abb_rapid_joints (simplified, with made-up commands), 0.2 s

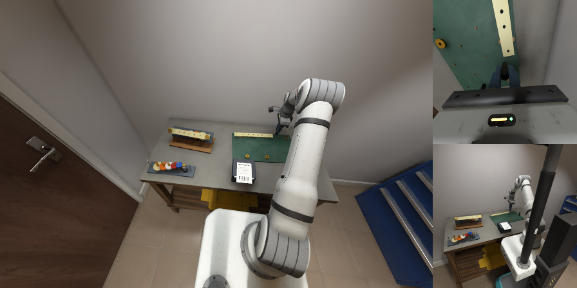R joints 13 51 77 0 52 -102, 695 -143 93, 0 0 -100, 100 -1 0, 15. Torso joints 520. Base. Head 8 51. Camera 0 160 746, 63 8 -77, 13 -99 0
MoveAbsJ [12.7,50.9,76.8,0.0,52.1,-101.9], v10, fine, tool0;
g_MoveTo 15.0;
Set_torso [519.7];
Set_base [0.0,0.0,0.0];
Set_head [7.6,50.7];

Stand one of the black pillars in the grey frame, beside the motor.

MoveAbsJ [9.1,45.0,85.9,0.0,49.1,-98.3], v300, fine, tool0;
g_MoveTo 0.0;
Set_base [0.0,0.1,0.0];
Set_head [7.5,50.7];
